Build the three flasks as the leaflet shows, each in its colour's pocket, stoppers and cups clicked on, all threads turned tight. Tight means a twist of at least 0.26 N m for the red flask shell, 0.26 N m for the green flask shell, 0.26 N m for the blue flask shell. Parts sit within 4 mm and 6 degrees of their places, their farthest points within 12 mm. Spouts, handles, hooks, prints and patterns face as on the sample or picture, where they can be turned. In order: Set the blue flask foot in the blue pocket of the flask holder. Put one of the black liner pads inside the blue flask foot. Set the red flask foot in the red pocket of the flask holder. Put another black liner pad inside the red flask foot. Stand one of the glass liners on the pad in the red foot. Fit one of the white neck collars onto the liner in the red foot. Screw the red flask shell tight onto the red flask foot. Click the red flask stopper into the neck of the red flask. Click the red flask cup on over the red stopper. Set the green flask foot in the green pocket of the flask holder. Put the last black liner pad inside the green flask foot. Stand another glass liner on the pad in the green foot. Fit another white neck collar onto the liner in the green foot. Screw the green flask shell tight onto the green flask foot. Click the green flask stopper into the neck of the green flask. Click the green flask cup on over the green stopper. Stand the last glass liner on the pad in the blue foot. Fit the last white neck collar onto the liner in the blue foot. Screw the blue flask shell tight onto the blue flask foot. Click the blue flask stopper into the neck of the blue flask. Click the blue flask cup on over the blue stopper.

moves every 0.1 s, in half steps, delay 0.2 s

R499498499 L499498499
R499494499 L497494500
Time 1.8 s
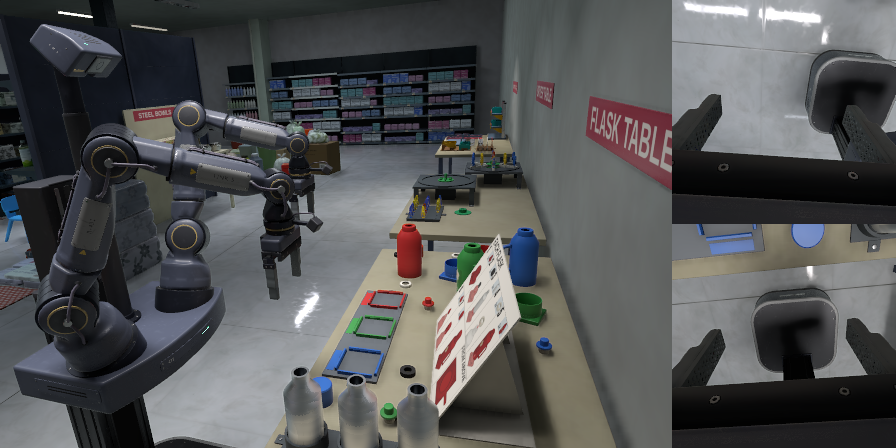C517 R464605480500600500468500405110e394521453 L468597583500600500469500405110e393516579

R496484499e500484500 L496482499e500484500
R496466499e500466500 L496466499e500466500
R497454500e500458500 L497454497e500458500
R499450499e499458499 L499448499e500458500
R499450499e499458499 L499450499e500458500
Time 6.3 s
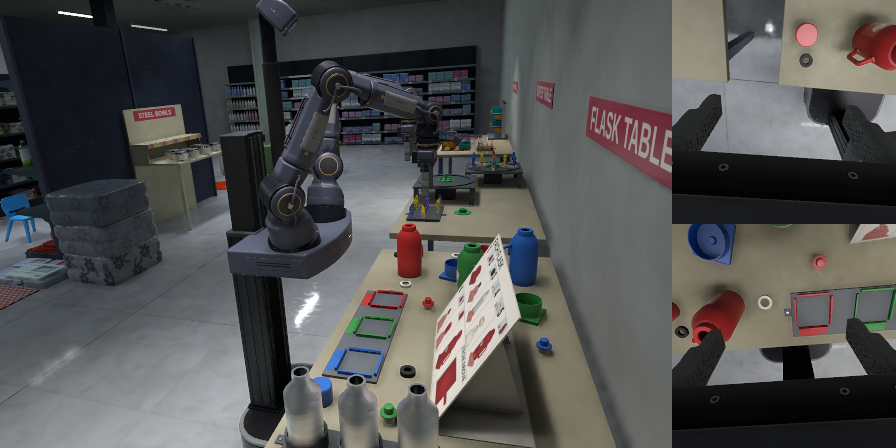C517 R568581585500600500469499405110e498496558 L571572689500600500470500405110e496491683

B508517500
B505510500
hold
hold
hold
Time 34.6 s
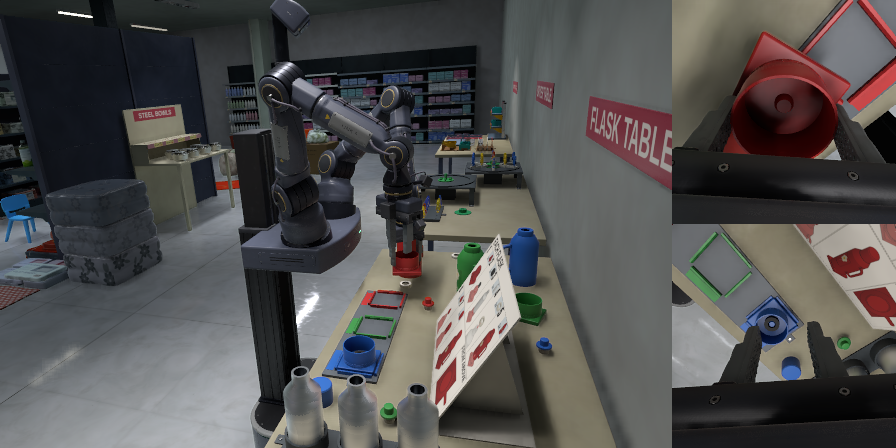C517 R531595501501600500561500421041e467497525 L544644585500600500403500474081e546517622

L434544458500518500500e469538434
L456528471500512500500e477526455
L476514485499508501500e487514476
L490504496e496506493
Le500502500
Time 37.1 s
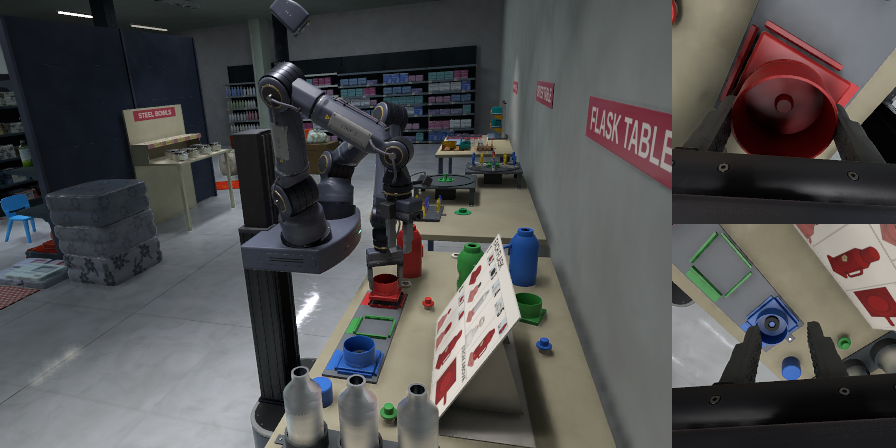C517 R531595501501600500561500420041e467497525 L530655575500600500401500489081e539526606

hold
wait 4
L503510503
L506518503
L504520501
L501516501
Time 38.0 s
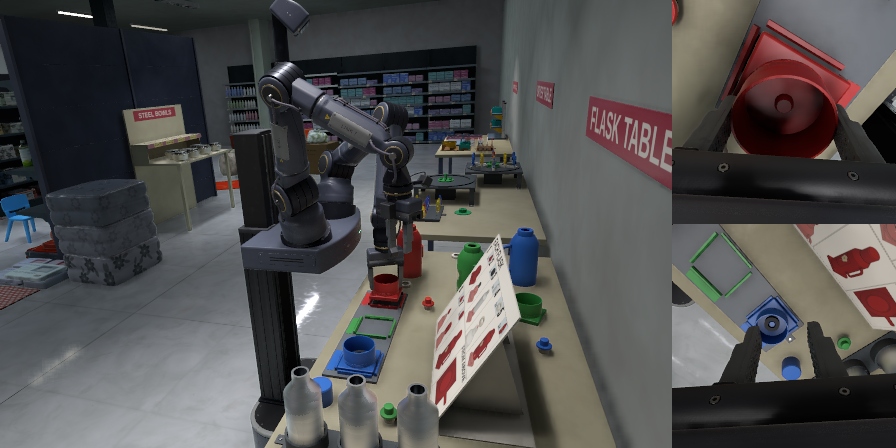C517 R531595501501600500561500421041e467497525 L530657575499600500401499489081e540527606

L499512501
L497508503
L499508504
L499508504
hold
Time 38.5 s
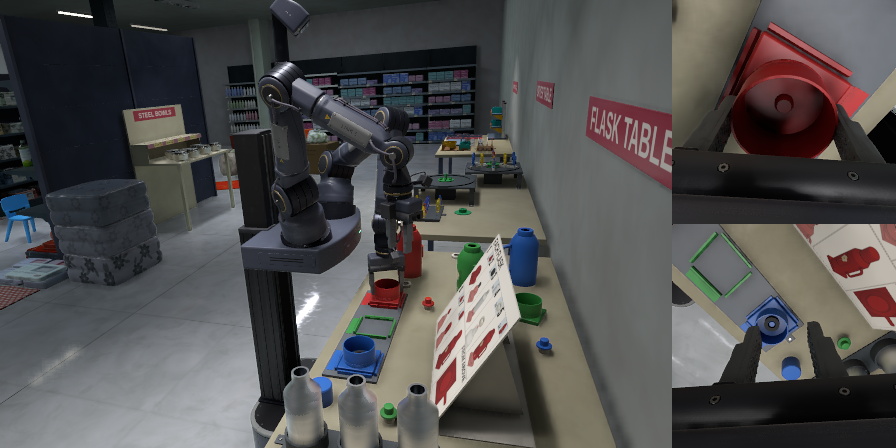C517 R531595501501600500561500420041e467497525 L530660575499600500401499489081e540530604

hold
L500500503501500499511
hold
hold
hold
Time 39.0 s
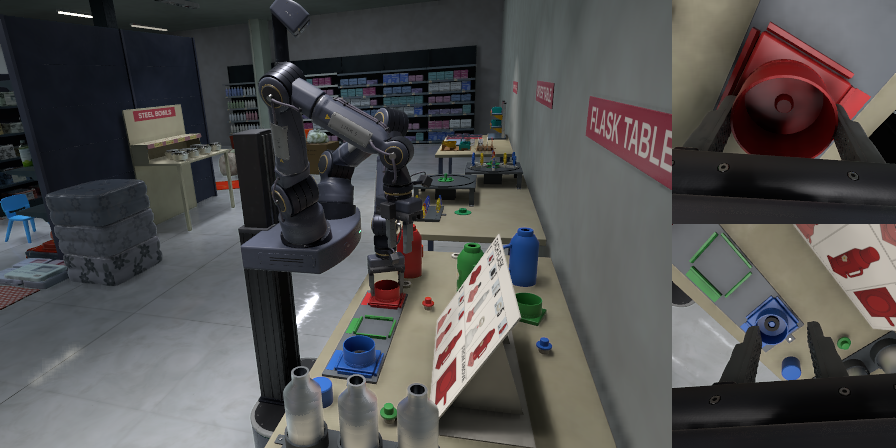C517 R531595501501600500561500421041e467497525 L530661575500600500401500488081e539530603

hold
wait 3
L499492501
L500478503
L499452504e510466532
L499428507
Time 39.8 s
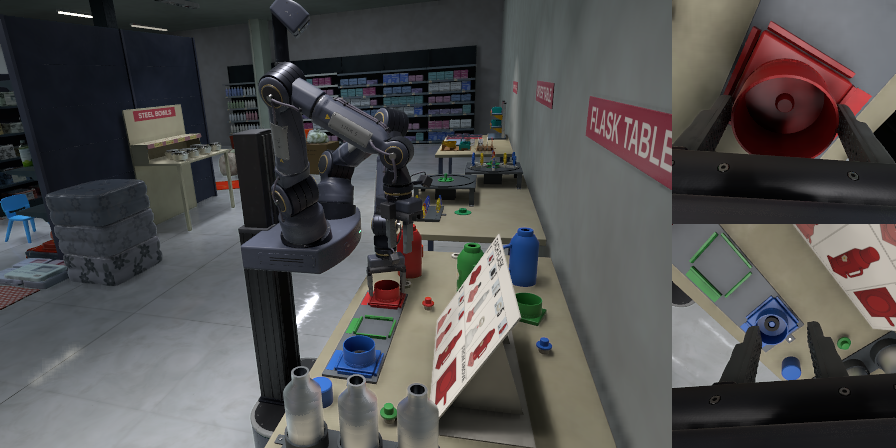C517 R531595501501600500561500421041e467497525 L530660575500600501401500489092e539529604

L504414518499496499500
L506414534500494500500
L511422555500490500500
L515430573500486500500
L517432583500482500500
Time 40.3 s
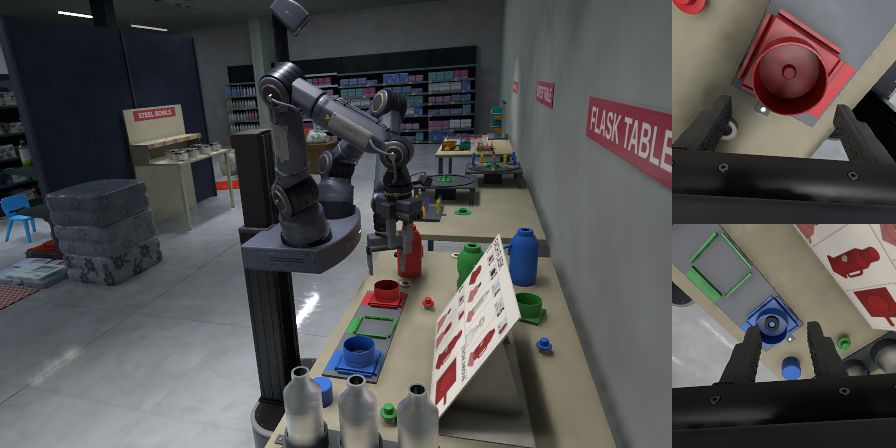C517 R531595502501600500561500421041e467497525 L532640580500600500401500485092e540512621

L517432583500482500500
L517434583500482500500
L517436583501484501500
L517440586501484501500
L518446590500482500500
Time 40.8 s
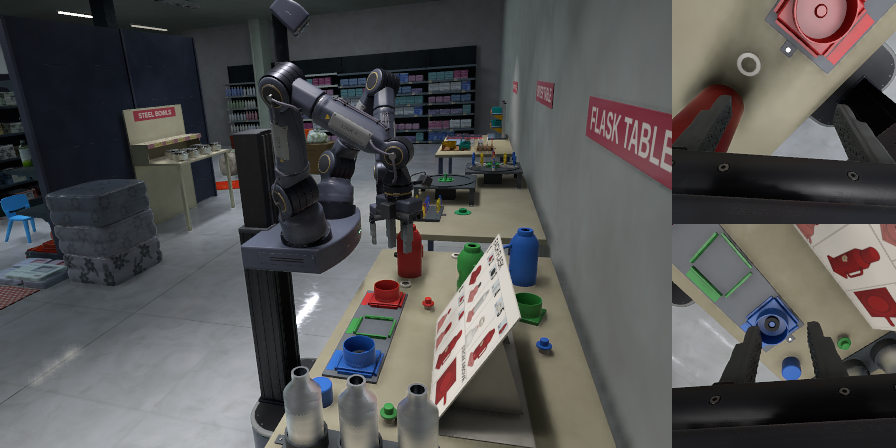C517 R531595502501600500561500421041e467497525 L536622602500600499405500470092e536498650

L520464595501480499500
L520482597503480500500
L521502599501480501500
L521522596500480500500
L520544589501482499500
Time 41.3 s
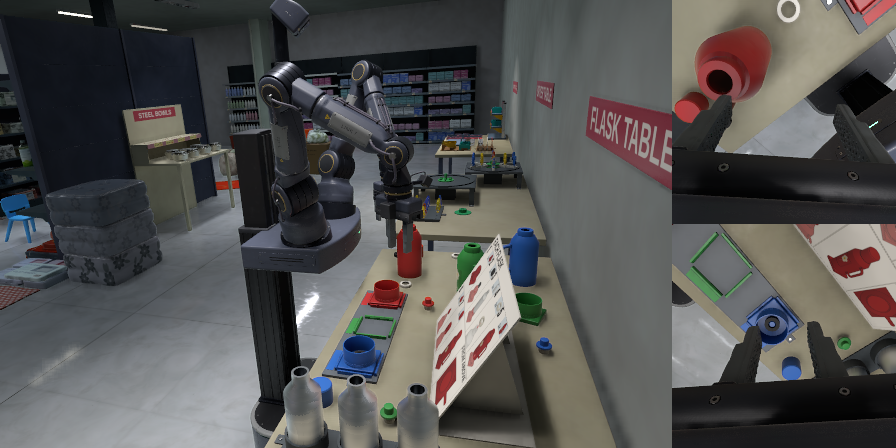C517 R531595502501600500561500421041e467497525 L542612627500600500412500453092e525492675

L517560580501484499500
L515572576501484499500
L515576571501486499500
L514580569500486500500
L512580565500486500500
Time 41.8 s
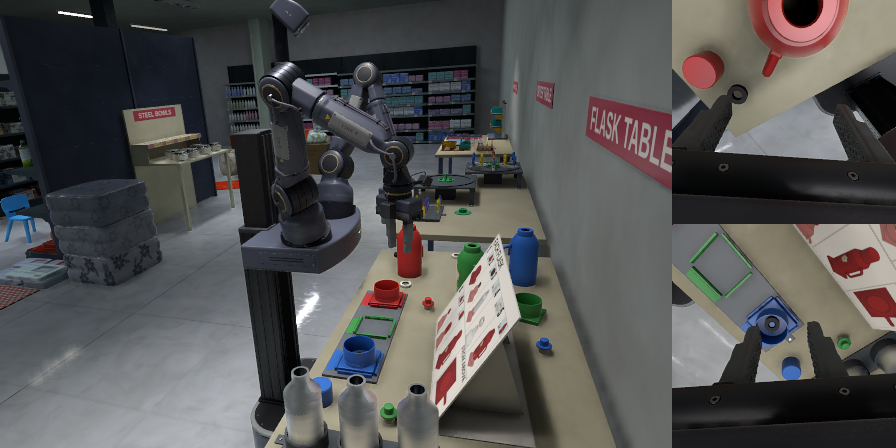C517 R531595502501600500561500420041e467497525 L547627650500600500421500439092e535497675

L511582566500486500500
L511580564500488500500
L512574554501490499500
L511570547503492497500
L506546528500496497500e545570460
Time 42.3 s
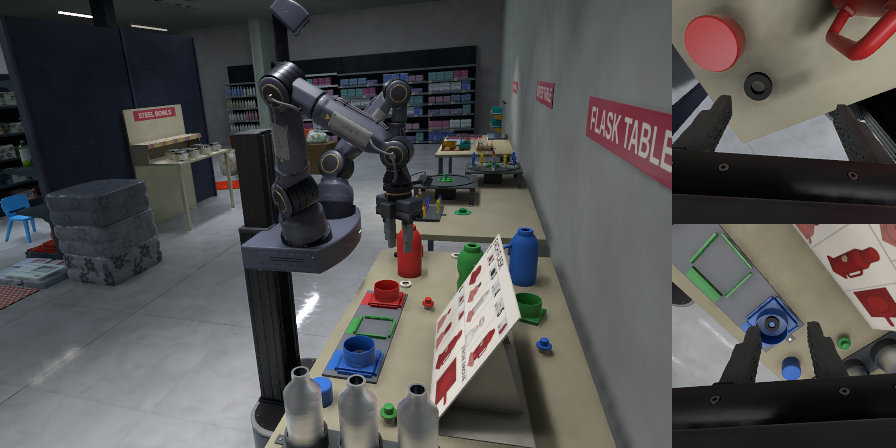C517 R531595502501600500561500421041e467497525 L551649667499600500429499430092e560517653

L502524513e522538483
L500510503500498500500
L499502501
hold
hold
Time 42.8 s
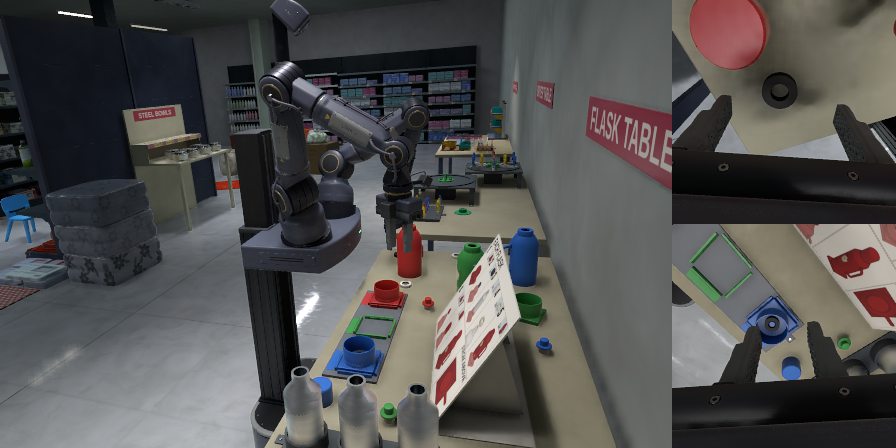C517 R531595502501600500561500421041e467497525 L552658672500600500431500427092e566527649

hold
hold
L499498499
hold
L497500500
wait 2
L500516503500500500463
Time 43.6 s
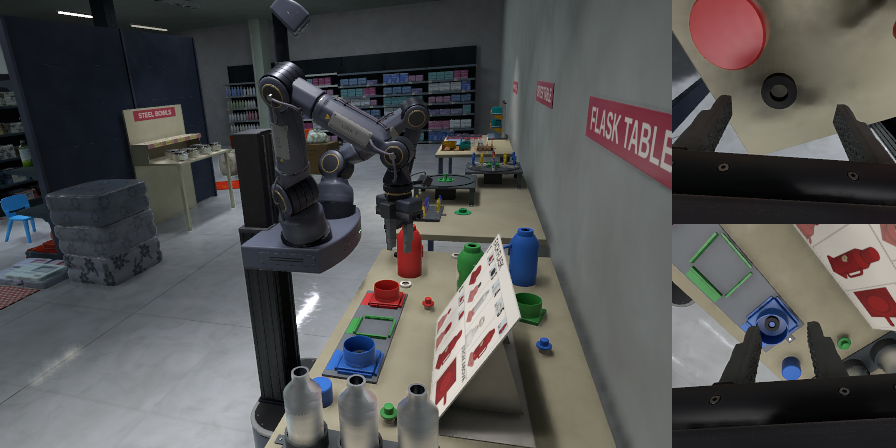C517 R531595502501600500561500421041e467497525 L552658672500600500431500427092e566527648

L503532506
L504540504
L503538503
L501528501
L499516501
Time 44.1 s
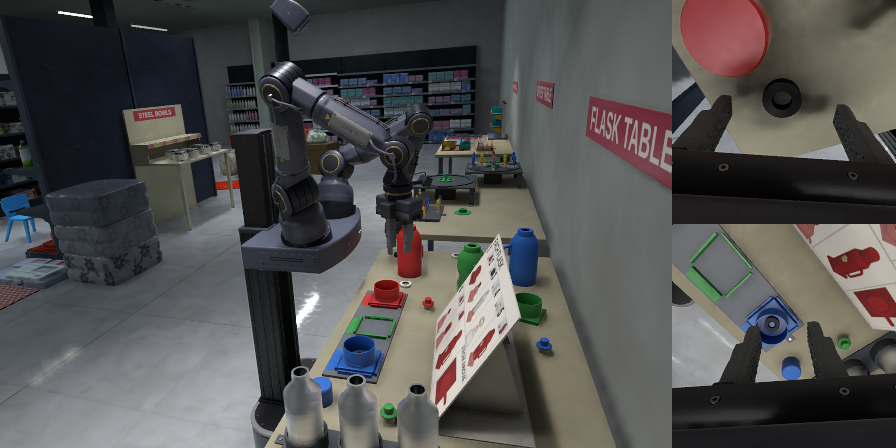C517 R531595502501600500561500421041e467497525 L553665673500600500431500427082e571537645

hold
hold
hold
L499500501499500499476
hold
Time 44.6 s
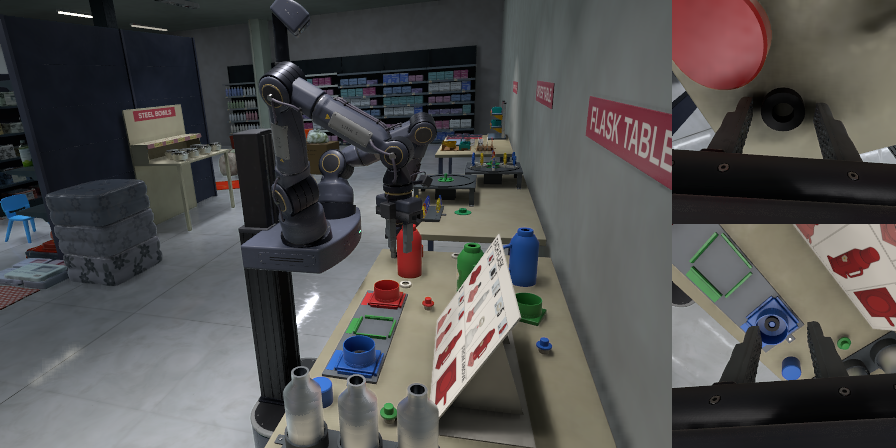C517 R531595502501600500561500421041e467497525 L553668673500600500431500427055e572540645

hold
hold
hold
hold
hold
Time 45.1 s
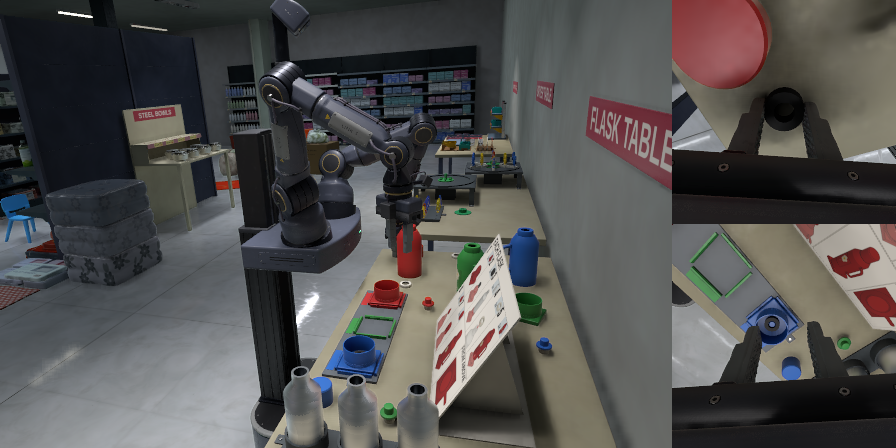C517 R531595502501600500561500421041e467497525 L553669673500600500431500427032e572540645

hold
L500490500
L497476497
L496450487500502500500
L493424476e448402511
L490410465500504500500e427380529
L487408456e412374579
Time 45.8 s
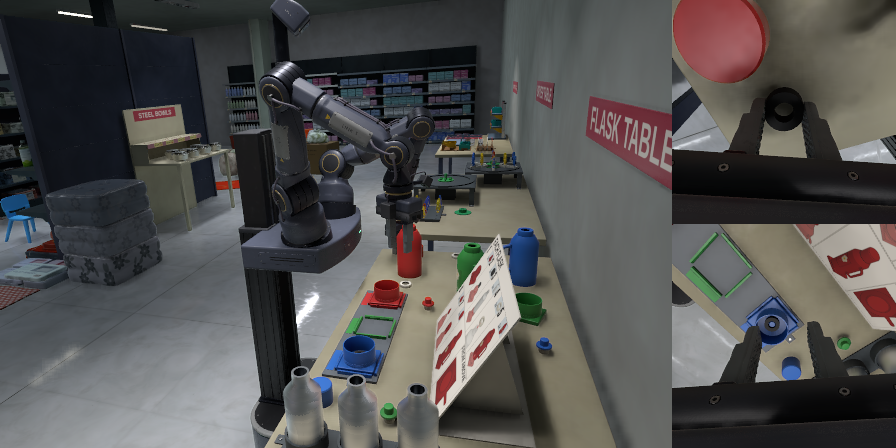C517 R531595502500600500561500421041e467497525 L553660671500600500431500428032e565526647

L490412456500502500500
L492418462500502500500
L492424459501504499500
L487426442500506500500
L479432424499506501500
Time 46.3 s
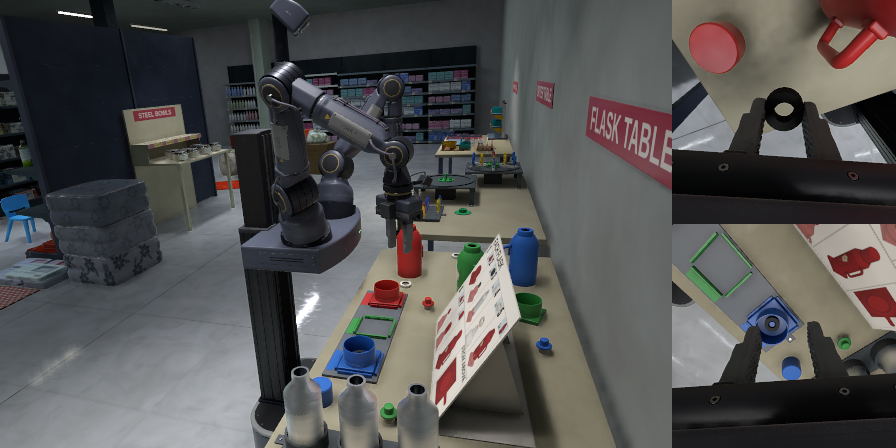C517 R531595502501600500561500421041e467497525 L550637659501600500429501430032e540500675

L475440411500506500500
L475454403500508500500
L475470397499508501500
L475490394499508501500
L477518400499508501500
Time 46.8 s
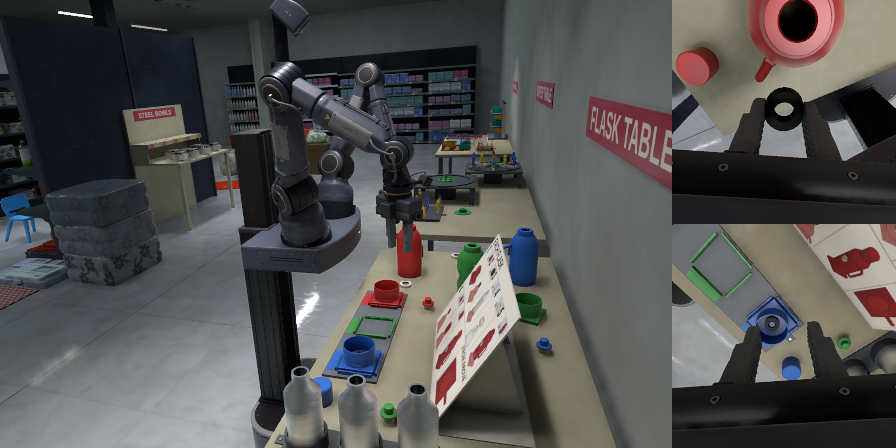C517 R531595502501600500561500420041e467497525 L545621637501600501424501435032e531495672

L476538401499508501500
L476550404499506499500
L475554406499506499500
L475558406497508500500
L478556406497508500500
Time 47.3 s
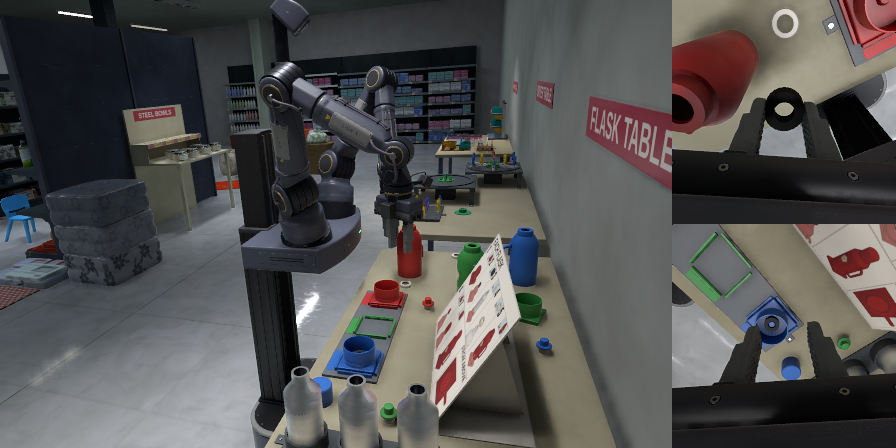C517 R531595502500600500561500421041e467497525 L538629609501600501420501440032e540502641

L478554408499508499500
L476552410499508499500
L479550415499506501500
L484540431499504501500
L490526456497504500500
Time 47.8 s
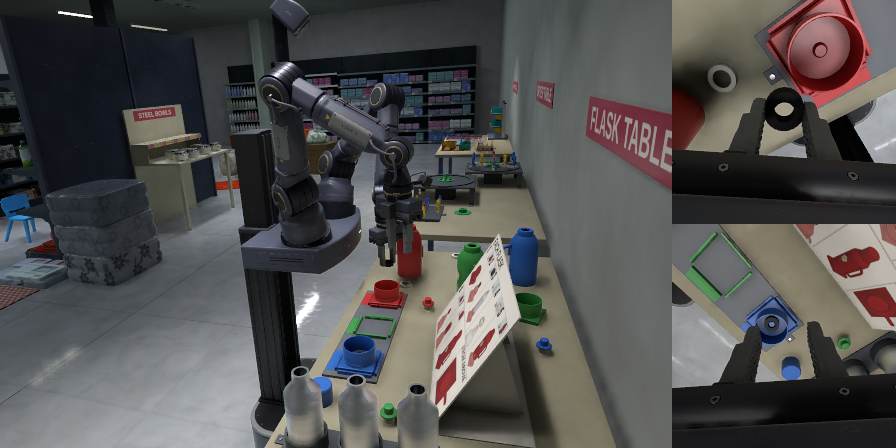C517 R531595501501600500561500421041e467497525 L532644583501600500416501446032e539517615

L493512479
hold
hold
hold
hold
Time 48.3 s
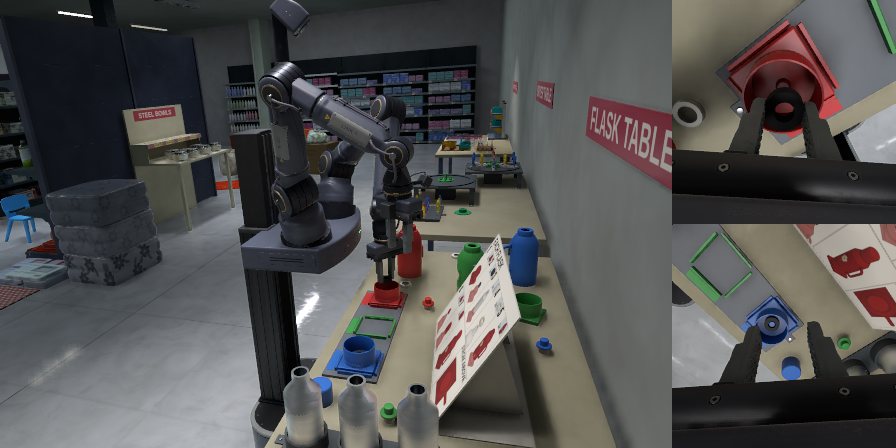C517 R531595502501600500561500421041e467497525 L530649574501600499415500448032e538521609

hold
L500498503
hold
L500498503
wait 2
L497514503
L497528503
L499536501
L500538503
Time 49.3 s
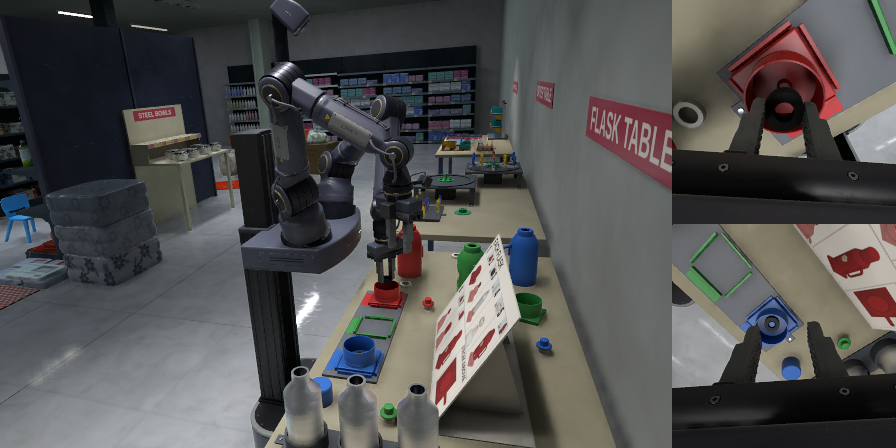C517 R531595502501600500561500421041e467497525 L530651575500600499415500448032e538523608

L499534504
L497526503
L499520501
L499518501
L499514501
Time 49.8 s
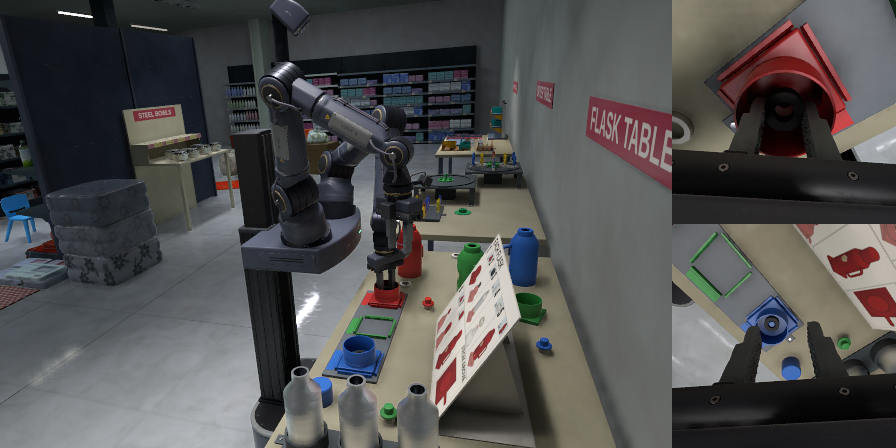C517 R531595501501600500561500421041e467497525 L530660575501600499415500448032e537529602

L499512501
hold
hold
L500500503500500500497
hold
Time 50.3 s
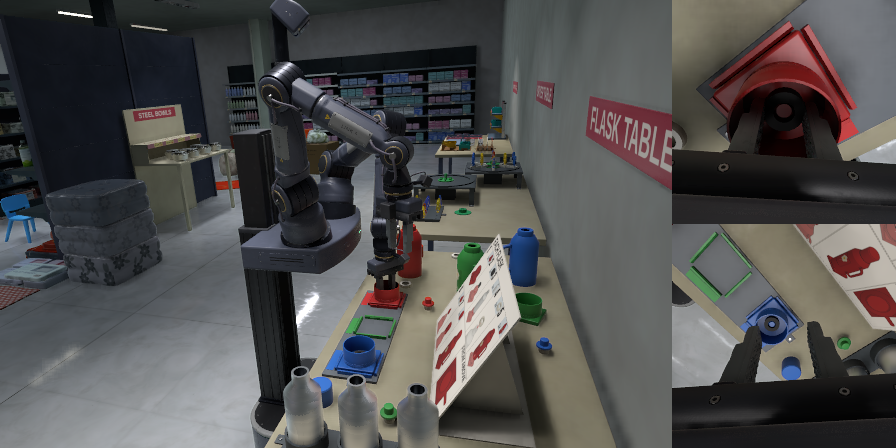C517 R531595501501600500561500421041e467497525 L530663575501600499415500448034e537531601

hold
L500500503500500500505
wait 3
L500500503501500499510
L500500503501500499506
L499500501500500500500
hold
hold
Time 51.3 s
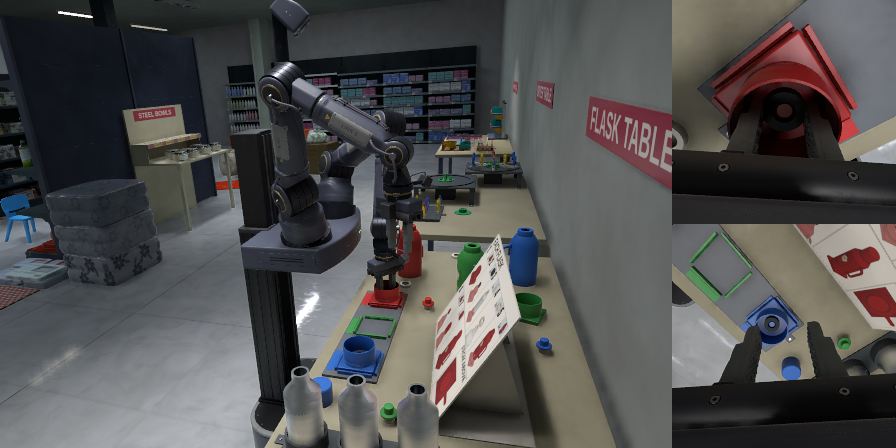C517 R531595501501600500561500421041e467497525 L530663575501600500415501448035e537531601

hold
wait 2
R496498496500500500540 L499490501
R491498483500502500540 L499476501
R483500461500508500540 L500448503
R472502437500510500539 L500420506
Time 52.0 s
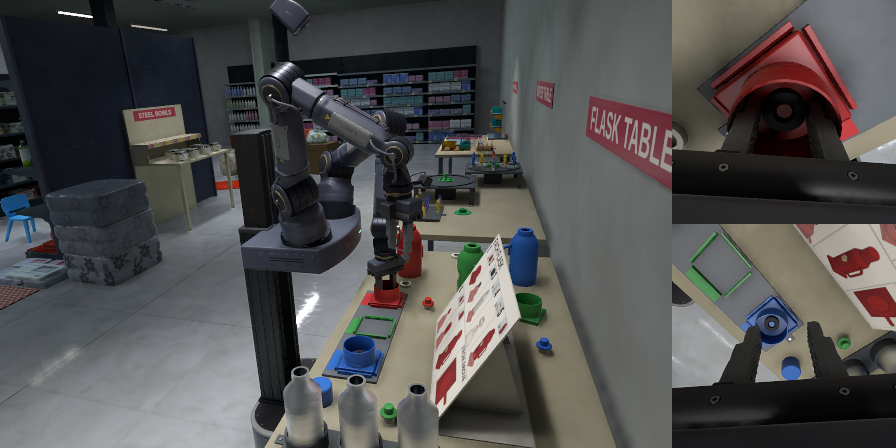C517 R531595500500600500561500420043e467497525 L530662575501600500415500448040e537530602

R466504417500512500500 L506408517
R461506406500516500500e498520470 L516408532500502500500e519436583
R462510407499516501500e500522466 L528422555500504500500e525444592
R462514407499514501500 L538430573500504500500
R462518407499514499500 L539436580500504500500
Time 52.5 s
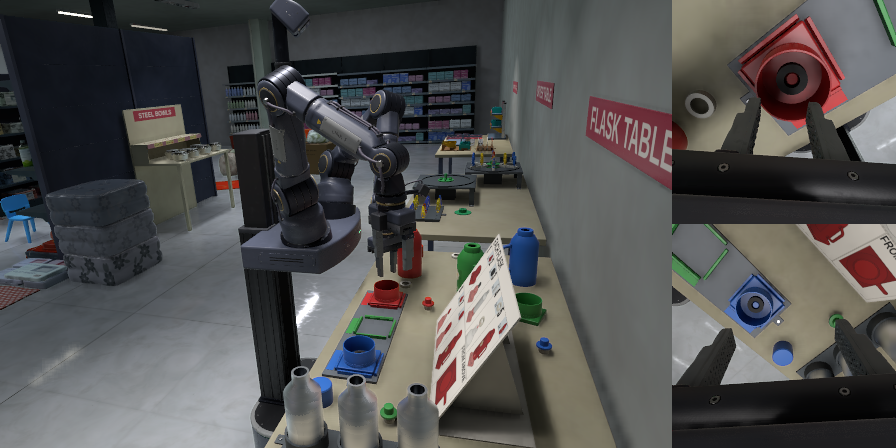C517 R523597479500600501551501414090e467501519 L533641580501600499414500449040e541513621

R461522406499516499500 L539436583501506501500
R462524407497514500500 L541436584501506501500
R463528409499514501500 L544438584500504500500
R462530410500514500500 L542440586501504499500
R462534407499514499500 L542442589501506499500
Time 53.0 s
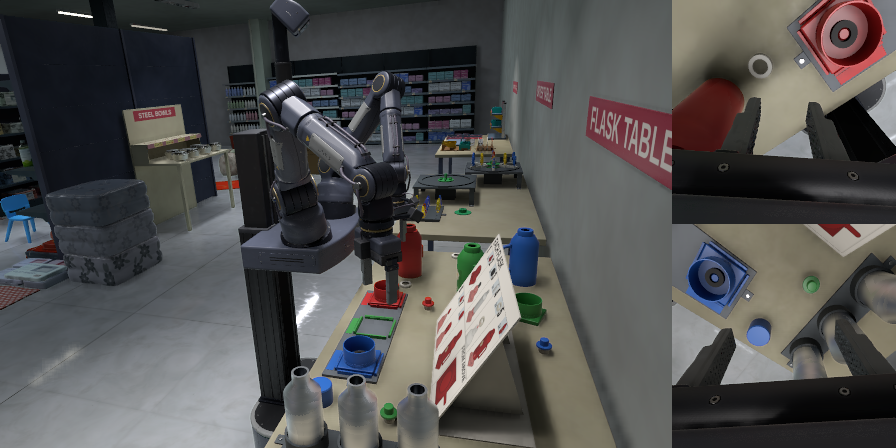C517 R513603453500600500539500408090e469511507 L544623601500600499412500453040e542501652

R463538409497514500500 L545454591501506501500
R465540416497514500500 L548466594501506501500
R469540423499514499500 L551472597500506500500
R472534434500510500500 L548476597500506500500
R481522456499506501500 L549476601501506499500
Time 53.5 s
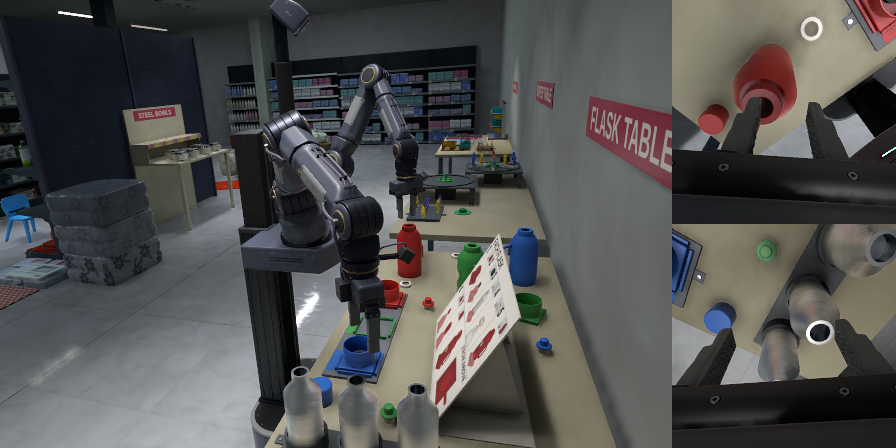C517 R503614429500600500526500403090e471529493 L557610626500600500409500457040e531496677

R491510477497504500500 L551476600501506499500
L551476603500508500500
L549478598500508500500
R499498501 L549478601503506500500
R499498501 L548478597501506499500
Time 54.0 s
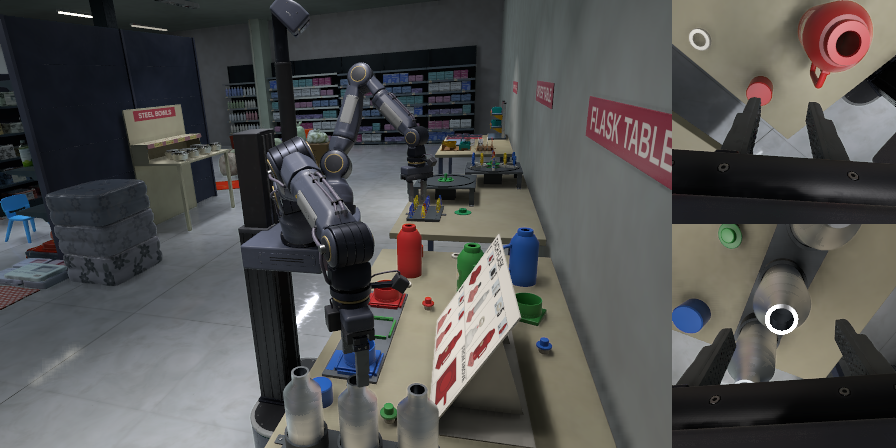C517 R499618420500600500522500402090e472536490 L571604652500600499407500463040e521494688

L551476600500506500500
L551476600500506500500
L546480593501506499500
L539482580501506499500
L526488556
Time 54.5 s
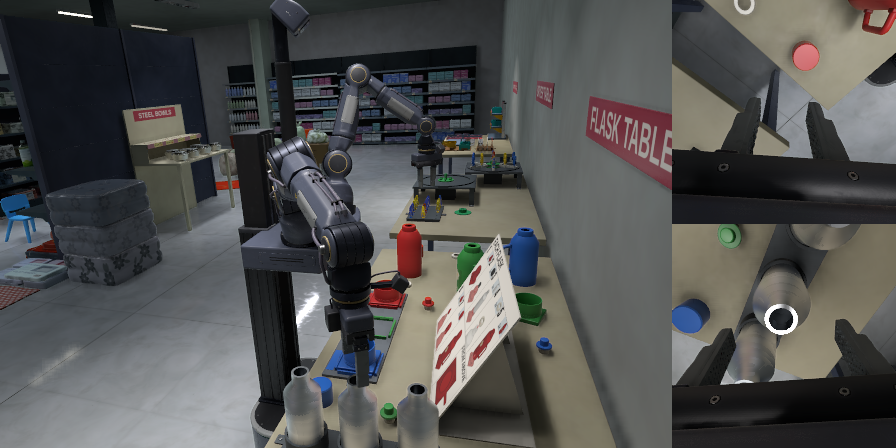C517 R499618420500600500522500402090e472536490 L585597679500600499405500468040e521495691

L513494530500502500500
L504496513
hold
hold
hold
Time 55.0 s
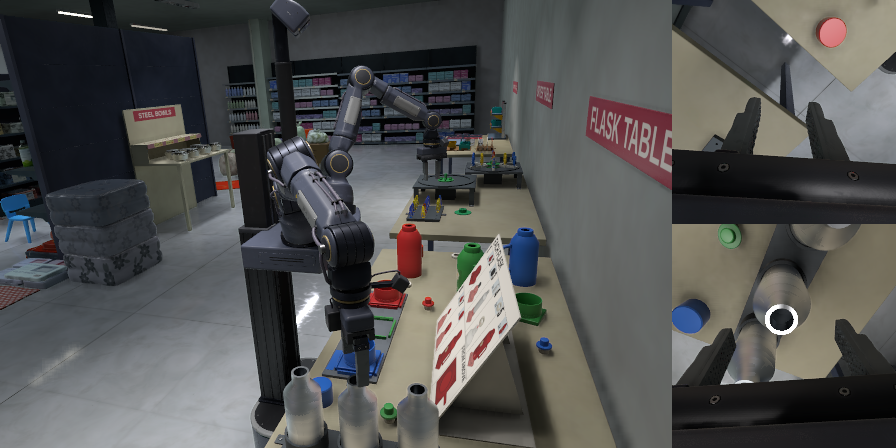C517 R499618420500600500522500402090e472536490 L590595689500600500404500471040e523496693

hold
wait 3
R499522504
R499548504
R499566504 L499500501
R497570503
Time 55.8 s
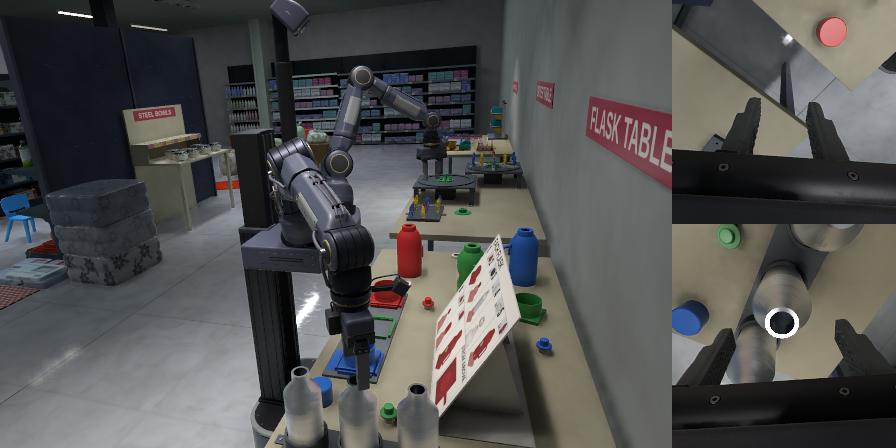C517 R499624420500600500522500402090e472538489 L590595689500600500404500471040e523496692

R497566503
R499558501500500500500
R500540503
R500522503
R499510501
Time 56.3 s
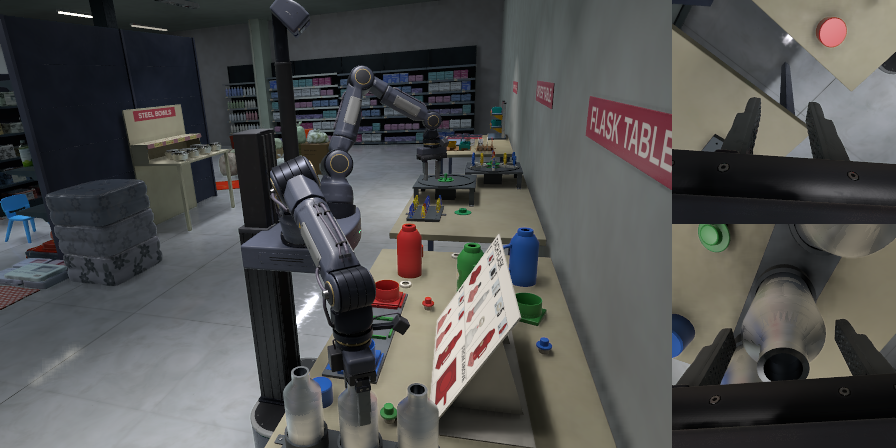C517 R499640420500600500521500402090e474547486 L590595689500600500404500471040e523496692

hold
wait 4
R500496503
hold
hold
hold
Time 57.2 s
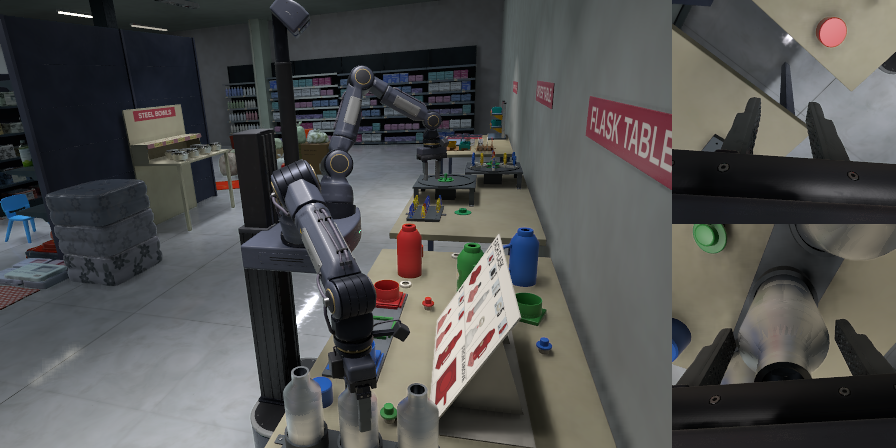C517 R499642420500600500521500402090e474548486 L590595689500600500404500471040e523496692

R499498501500500500477
hold
hold
hold
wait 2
R499498501500500500491
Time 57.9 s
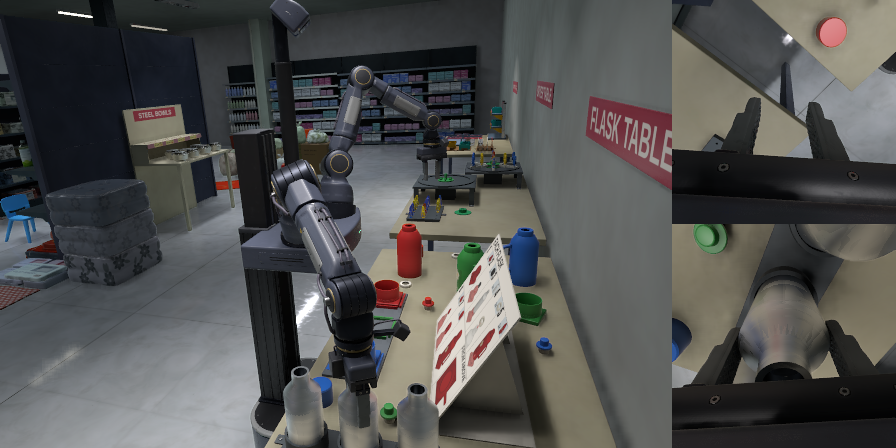C517 R499642420500600500521500402072e474548486 L590595689500600500404500471040e523496692

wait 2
R499490501
R497476503
R500446503
R502422507
R503418523e485442521
R506426542
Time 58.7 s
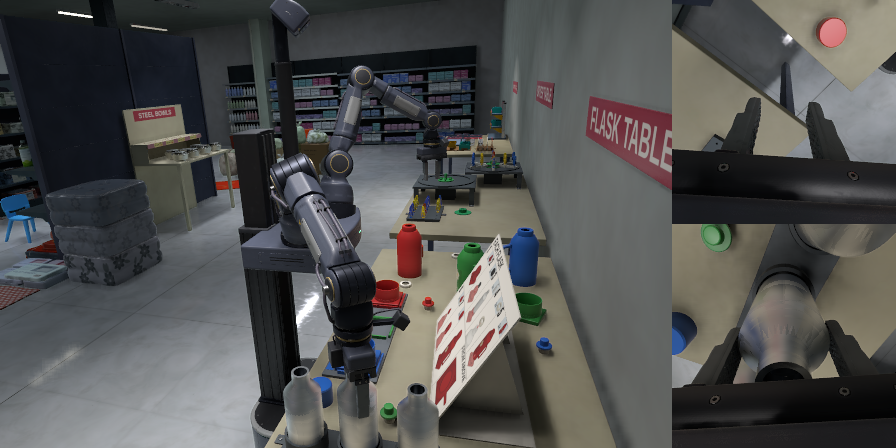C517 R500632421500600500521500402072e473542488 L590595689500600500404500471040e523496692

R509450571
R517472595
R518484604
R520486609
R520488609
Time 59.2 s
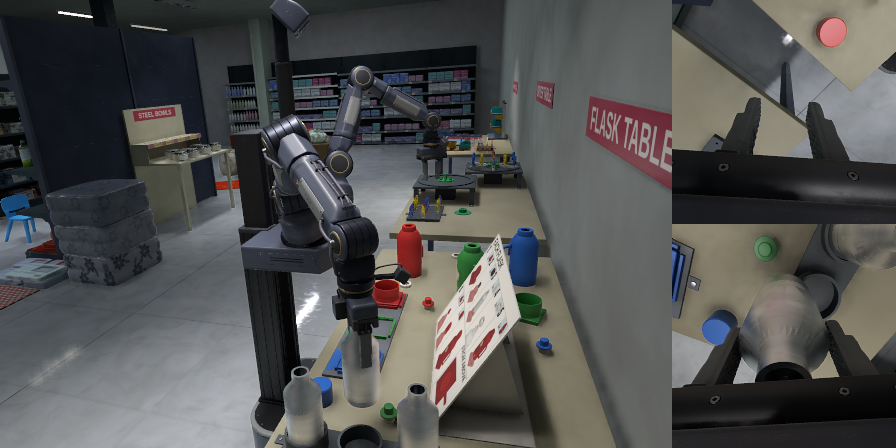C517 R503621440500600500521500402072e469521498 L590595689500600500404500471040e523497692

R518488610
R518488610
R520488609
R520490606
R520492609
